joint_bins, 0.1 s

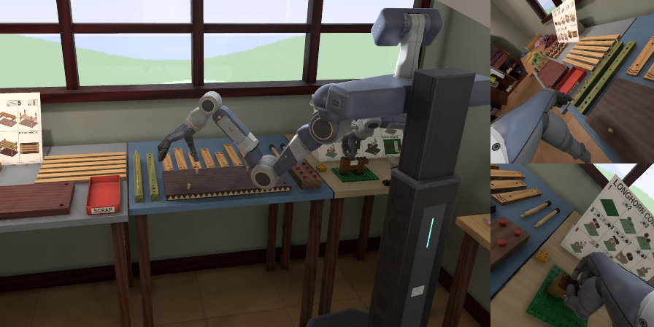R joints 43 65 -98 122 27 -95 85, 422 -118 78, 1 1 -100, 99 -17 1, 3, tips 18 35 108, 18 61 109, 6 43 74, -10 40 66, -22 39 60. L joints 34 48 16 90 -19 -98 3, 433 580 166, 0 0 -100, -50 -87 0, 96, tips 15 12 123, 21 -106 124, 4 -106 125, -13 -107 122, -28 -104 102. Torso joints 523. Base. Camera -1062 970 804, 85 -36 -39, -38 -92 3

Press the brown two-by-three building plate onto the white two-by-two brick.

126 131 135 131 134 123 127 37 128 128 128 128 127 127 128 128 128 128 128 128 128 128 128 128 128 128 129 128 128 128 255 128 128 128 128 128 128 128 128 128 128 128 128 128 128 128 128 128 128 128
